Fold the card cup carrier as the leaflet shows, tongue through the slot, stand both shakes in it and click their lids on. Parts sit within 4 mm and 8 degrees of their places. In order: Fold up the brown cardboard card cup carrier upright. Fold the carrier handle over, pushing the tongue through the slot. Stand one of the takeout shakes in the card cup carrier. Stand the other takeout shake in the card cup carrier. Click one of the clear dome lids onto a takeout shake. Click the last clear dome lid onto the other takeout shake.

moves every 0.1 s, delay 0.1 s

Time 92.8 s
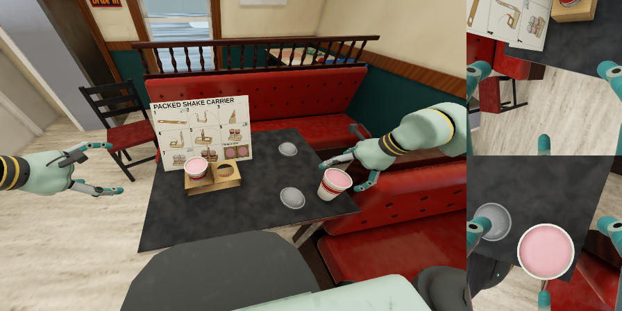C545 R591599335483593531598518501132t500426647i564537646m436537646e641549258 L407581314516576562577530444133t500574646i564463647m436463647e352550225

R501506498t500506500i495497500m505497500
R501514497
R502522497m505497500
R502526496t500502500i495498500m505497500
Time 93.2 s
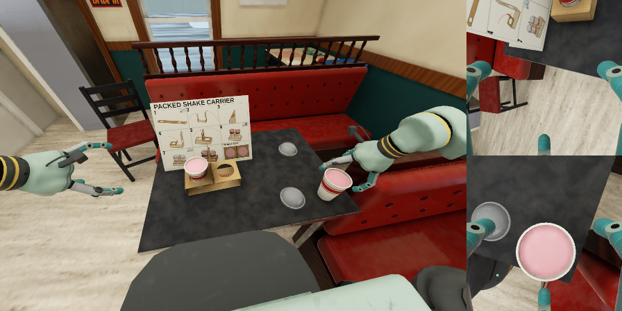C545 R591602335483593531598518501122t500431647i560534646m440535646e641549258 L407581314516576562577530444133t500574646i564463647m436463647e353550226

R501527497t500501500
R500527498t500502500
R500524498t500503500i499499500
R500520499t500503501i494496501m505497501
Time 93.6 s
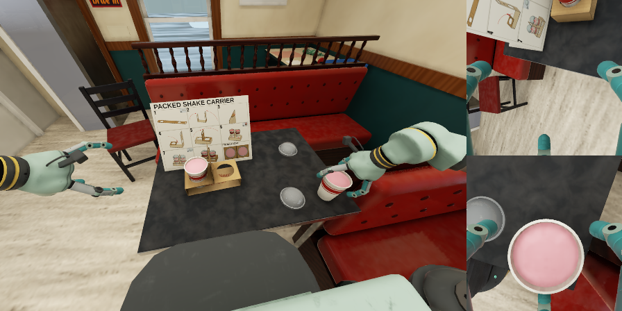C545 R591611334483593531598518501115t500433647i556533646m444532646e641549257 L407581314516576562577530444133t500574646i564463647m436463647e352550226

R500513499t500510501i484491501m515491501
Rt500501500i501500500m499500500
hold
Ri509505499
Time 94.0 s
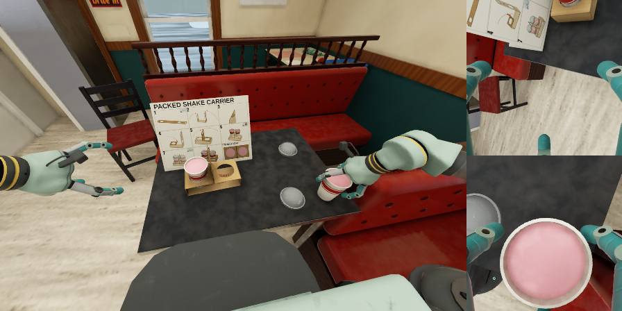C545 R591616334483593531598518501100t500439647i549528647m451528647e641550258 L407581314516576562577530444133t500574646i564463647m436463647e352550226

hold
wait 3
R501498500
hold
hold
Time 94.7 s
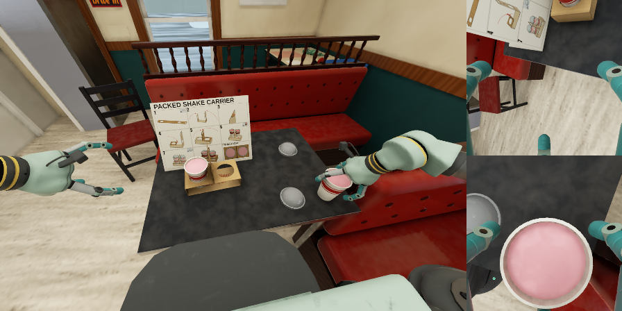C545 R591616334483593531598518501113t500436647i556532646m444532646e641550258 L407581314516576562577530444133t500574646i564463647m436463647e352550226

hold
R500499499t500507500i496498500m504498500
Rt500515500i489494500m511494500
Rt500513500
Ri489494500m511494500
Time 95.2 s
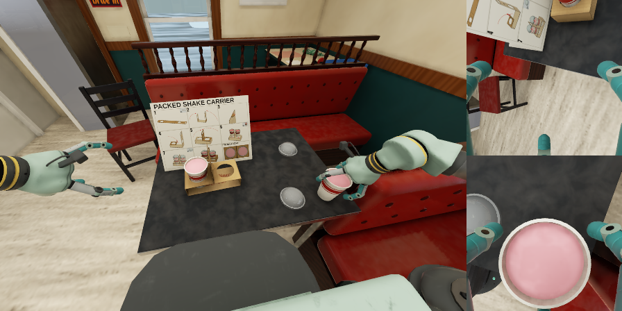C545 R591616334483593531598518501103t500442647i552530646m448530646e641550258 L407581314516576562577530444133t500574646i564463647m436463647e352550226

Ri489494499m511494499
Rt500501500i491495498m509495498
Rt500504500i496497500m499500500
Rt500497500i496498500m504498500
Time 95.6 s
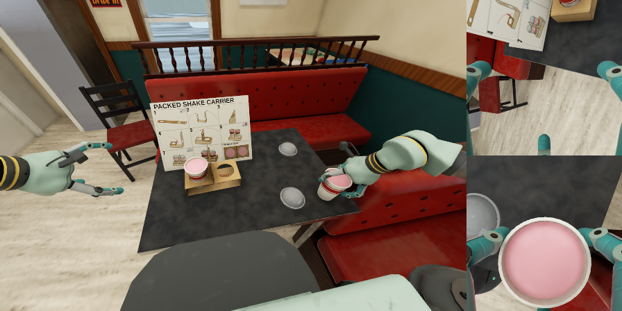C545 R591616334483593531598518501082t500449647i541523646m457524646e641550258 L407581314516576562577530444133t500574646i564463647m436463647e352550226

Rt500504499i488494499m512493499
Rt500510498i481489496m522488496
Rt500513499i480489496m522488496
Rt500512499
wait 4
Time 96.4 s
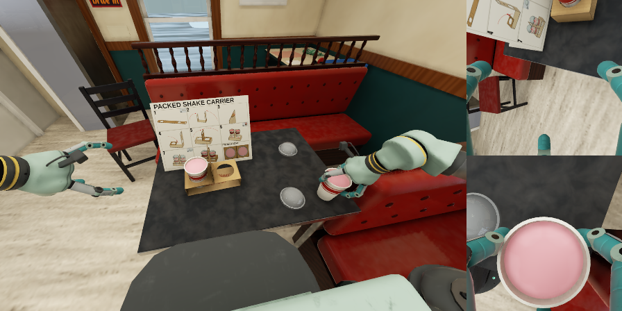C545 R591616334483594531598517501080t500450646i539522646m458523646e641550258 L407581314516577562577530444133t500574646i564463647m436463647e352550226

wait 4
R500493499
R498488499
R489480501501496500500
R477476504501492500500
R463474507500486500500
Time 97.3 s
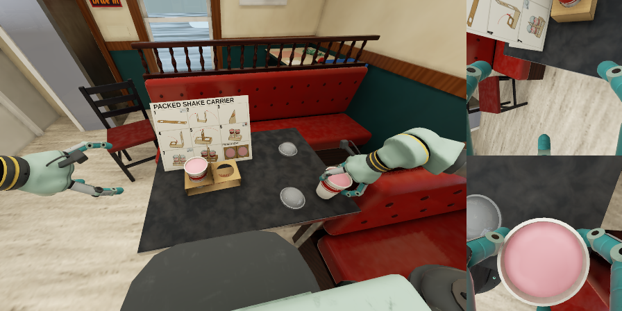C545 R591613334483593531598518501079t500450646i539522646m458523646e640549258 L407581314516577562577530444133t500574646i564463647m436463647e352550225

R453475510500483500500
R448478510500481500500i482489496m520489496
R446480511500480500500e484509549
R446480510500480501500e480506550
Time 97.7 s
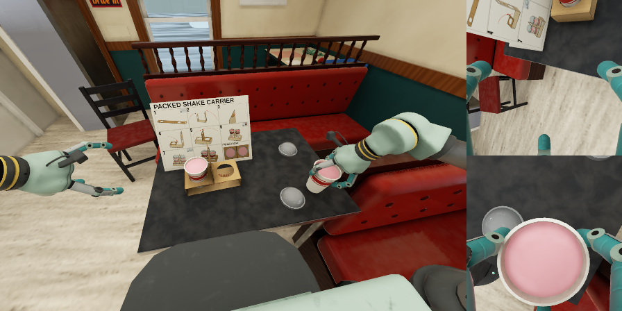C545 R577606337478593528597517518079t500450646i539522646m458523646e638553269 L407581314516577562577530444133t500574646i564463647m436463647e352550225

R446480510500480501500e477503551
R445480510500480501500
R445481511500480500500
R445483511500479500500
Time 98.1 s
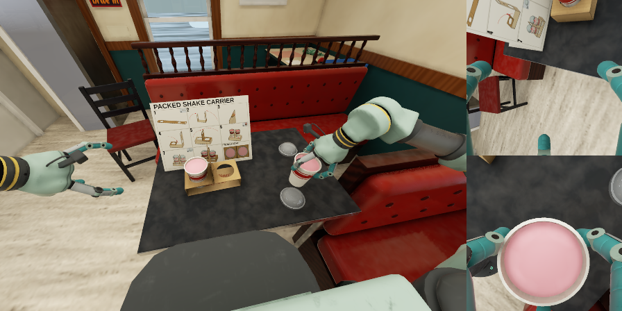C545 R559600341472593522590518540079t500450646i539522646m459523646e631554285 L407581314516577562577530444133t500574646i564463647m436463647e352550225

R444486511501479500500
R444489511501479501500
R444492511501479501500
R444495511500479501500i482488496
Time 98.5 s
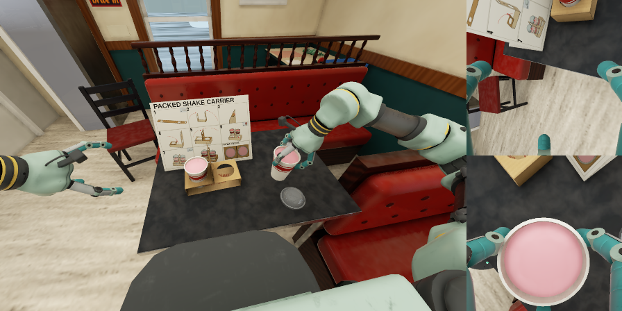C545 R541596344468593515578518560079t500450646i539522646m459523646e620554301 L407581314516577562577530444133t500574646i564463647m436463647e353550225

R444498512500479500500
R444501511500480500500
R444503511501480500500
R443503511501479501500
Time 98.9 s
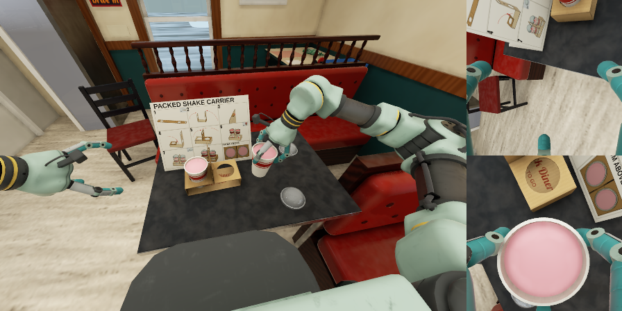C545 R522596348465593506562518577079t500450646i539522646m459523646e605554314 L407581314516577562577530444133t500574646i564463647m436463647e353550225

R444503512501479501500
R444502512500479501500
R446502511500480500500
R453502509501483500500
